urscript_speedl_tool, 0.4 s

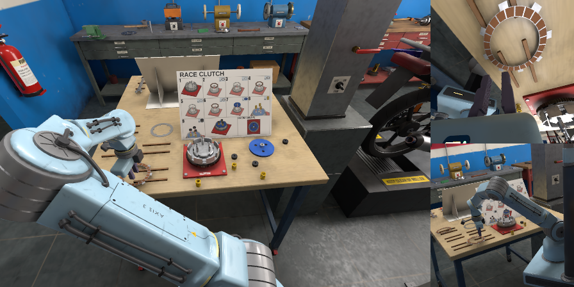R -282 543 461, 1 100 -1, 14 1 99, 19. Head -40 42. Camera 610, 0 67 74, 100 0 0

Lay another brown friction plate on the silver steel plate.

speedl(in_tool([0.059, -0.029, 0.011, -0.04, 0.01, 0.06]), a=5)
rq_move(187)
set_head([0.00, 0.00])
